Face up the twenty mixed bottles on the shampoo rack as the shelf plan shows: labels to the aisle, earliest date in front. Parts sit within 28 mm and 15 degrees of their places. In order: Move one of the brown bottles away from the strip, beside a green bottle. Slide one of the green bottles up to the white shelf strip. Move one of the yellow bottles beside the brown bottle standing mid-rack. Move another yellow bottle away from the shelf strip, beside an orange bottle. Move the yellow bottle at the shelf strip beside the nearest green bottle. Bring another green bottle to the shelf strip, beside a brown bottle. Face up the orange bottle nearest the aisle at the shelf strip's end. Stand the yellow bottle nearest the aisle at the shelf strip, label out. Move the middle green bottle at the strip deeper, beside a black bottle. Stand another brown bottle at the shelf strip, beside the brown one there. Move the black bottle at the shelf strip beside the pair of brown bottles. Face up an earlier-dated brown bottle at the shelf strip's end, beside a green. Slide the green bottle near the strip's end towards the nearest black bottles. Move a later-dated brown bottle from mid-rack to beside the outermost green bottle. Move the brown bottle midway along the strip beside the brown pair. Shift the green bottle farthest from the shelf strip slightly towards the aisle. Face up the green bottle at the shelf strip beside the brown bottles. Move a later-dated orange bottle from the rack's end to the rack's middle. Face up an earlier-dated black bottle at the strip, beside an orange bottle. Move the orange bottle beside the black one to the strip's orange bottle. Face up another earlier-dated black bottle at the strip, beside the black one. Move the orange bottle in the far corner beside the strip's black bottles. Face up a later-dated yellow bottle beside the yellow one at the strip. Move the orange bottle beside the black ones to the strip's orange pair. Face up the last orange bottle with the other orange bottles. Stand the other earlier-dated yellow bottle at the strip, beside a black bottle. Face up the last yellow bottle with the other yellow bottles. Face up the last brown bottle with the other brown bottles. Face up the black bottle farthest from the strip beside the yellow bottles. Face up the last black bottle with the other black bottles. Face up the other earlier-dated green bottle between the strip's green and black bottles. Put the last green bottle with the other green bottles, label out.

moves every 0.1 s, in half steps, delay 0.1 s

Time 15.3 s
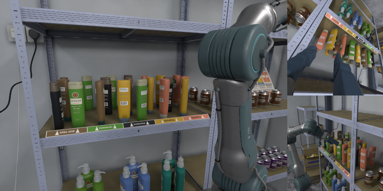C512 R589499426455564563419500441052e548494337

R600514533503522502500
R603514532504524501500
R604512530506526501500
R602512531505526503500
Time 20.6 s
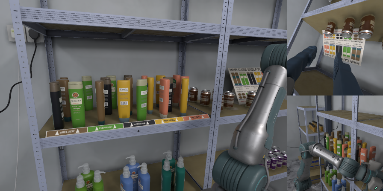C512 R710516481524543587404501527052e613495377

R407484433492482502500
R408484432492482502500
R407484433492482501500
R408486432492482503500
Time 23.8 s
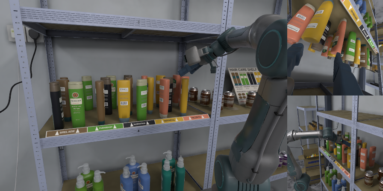C512 R544516451435558549440501420082e574491327

R417498525500458503500
R416496527499460503500
R415498528501460502500
R414496527501460502500
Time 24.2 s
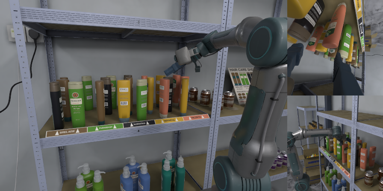C512 R526516456424558528466500406082e578488345

R414498528501460502500
R415498529501460502500
R414498529500460502500
R415498530500462502500
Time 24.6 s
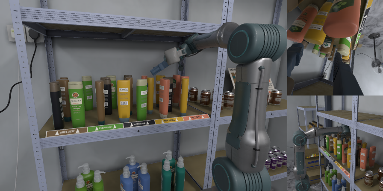C512 R508516463419558505495500400082e576487367

R419498528500464502500
R433498523500470502500
R451498514500478504500
R475496505501488504500
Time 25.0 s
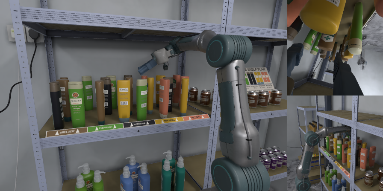C512 R494516468420558486517500401082e570492386

R492496501
hold
hold
hold
hold
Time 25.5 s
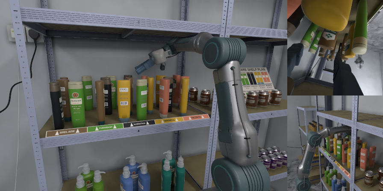C512 R493516468419557485518501402082e570492388

R502498498
R504498499
hold
hold
hold
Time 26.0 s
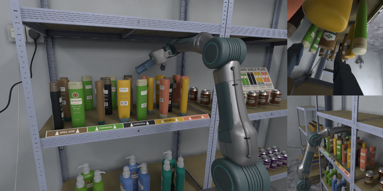C512 R493516468419557485518501402082e570492388

R494512499502498492500
R486526499503496486500
R476538497501496484500
R471542491502498482500
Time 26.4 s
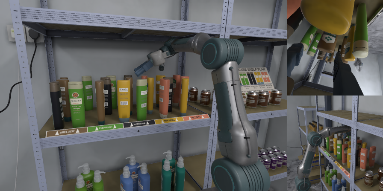C512 R490521469424563484521500402082e568493390

R472538490504500482500
R475534491506500483500
R480528496505500487500
R482522498502500490500
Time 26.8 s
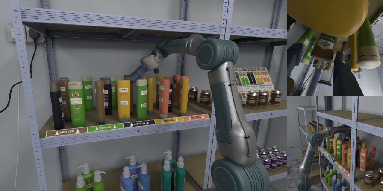C512 R485529467433572486521500402082e564493390

R488516499502502492500
R491512502502502492500
R496506501
hold
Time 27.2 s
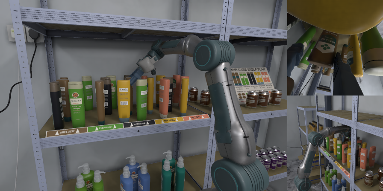C512 R482532468436576487520500402082e562494391

hold
R502496498500500500460
R500496498500500500460
R500498498500500500460
R502498498500500502460
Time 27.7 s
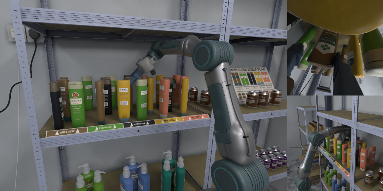C512 R482532468436576487520500402070e562494391

R502498498500500502460
R502498498502500500490
R500496498502500500490
R500484498502500500490
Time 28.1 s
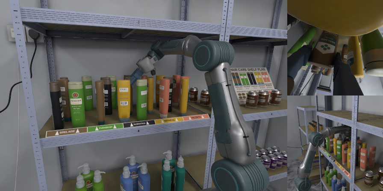C512 R482532468436576487520500402063e562494391

R502472498
R503474496
R503482496
hold
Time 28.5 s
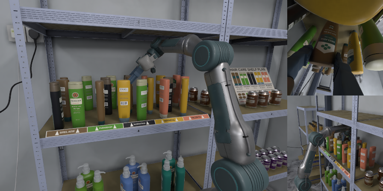C512 R482529468436576487520500402062e562494391

hold
hold
R500492500500508500500
R495488503498518500500
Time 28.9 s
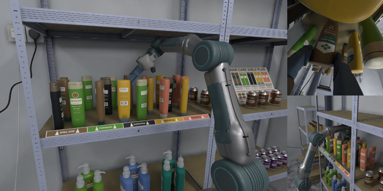C512 R482528468436576488518500402062e562494391

R491490506498526502500
R489494509496532501500
R487496509494536502500
R486494510494538500500
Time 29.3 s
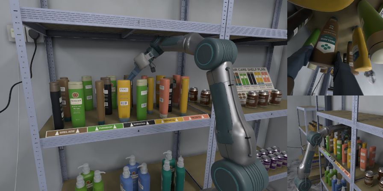C512 R479527470434575499496496400062e563493387

R487494513496538502500
R489496514498538502500
R487496514501538502500
R488496515502540499500
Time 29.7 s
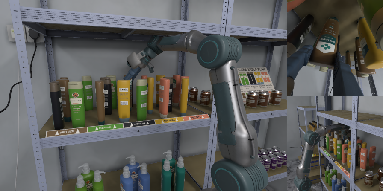C512 R476527474436575516468493405062e564491382

R490494516502540499500
R490494515501538502500
R489494516501538502500
R489496518500540500500
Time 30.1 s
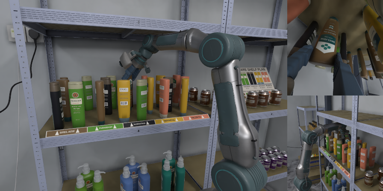C512 R473527477443575534443493418062e563490378

R490494519500540500500
R492496520501538501500
R494494519502538501500
R494496518502540501500
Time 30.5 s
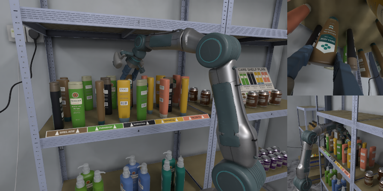C512 R471527482455575548422493438062e560491378

R494496520503540499500
R493494521502538501500
R495496522500538500500
R496496522500540500500
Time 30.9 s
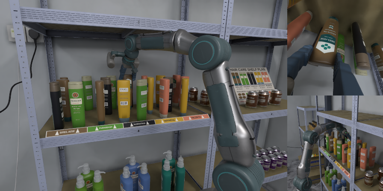C512 R469527487471575559407493463062e553493382

R494496521502540501500
R492494519502538500500
R492494517502536500500
R487496515502532500500
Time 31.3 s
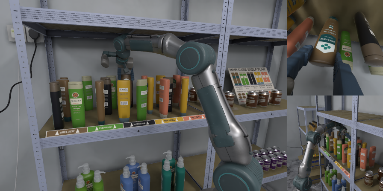C512 R467527491488575565401493490062e543498387

R488500510502524500500
R488504507502516500500
R496506502
R502510500500502500500
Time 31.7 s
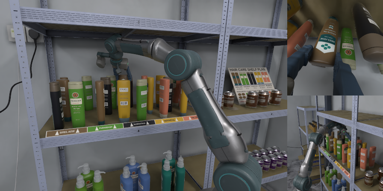C512 R464529493497575566400493503062e537502391

R504510497
R504508497
R502502498500500498500
hold
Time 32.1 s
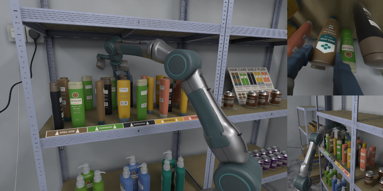C512 R464530493497575566400492504062e537502391

hold
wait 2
R500502500500500500515
R498502498500500500512
R496502499
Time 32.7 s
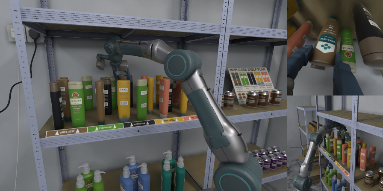C512 R463531493497575566400493504070e536502391

hold
hold
hold
hold
